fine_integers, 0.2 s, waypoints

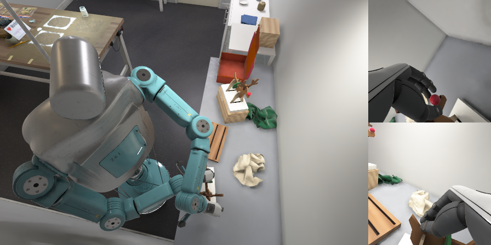R 425 200 155, -8 53 -85, 83 51 24, 0, tips 14 39 124, 21 47 125, 4 47 125. L 523 51 211, -10 22 -97, -94 -34 2, 26, tips 15 -26 125, 24 -68 125, 6 -66 125. Base. Camera 472 -92 1108, -28 42 -86, 82 58 1
42518,19960,15501,-12578,-24356,-6460,0,1393,3914,12449,2077,4747,12470,426,4740,12451,52294,5122,21113,-24522,17338,3205,2607,1465,-2607,12474,2424,-6779,12528,635,-6649,12519,0,0,0

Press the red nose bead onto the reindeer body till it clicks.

42483,19927,15111,-12602,-24348,-6393,0,1586,4607,12214,2094,4345,12383,432,4641,12431,52312,5130,21154,-24525,17342,3207,2674,1479,-2566,12476,2426,-6852,12522,634,-6756,12518,-23,7,-1
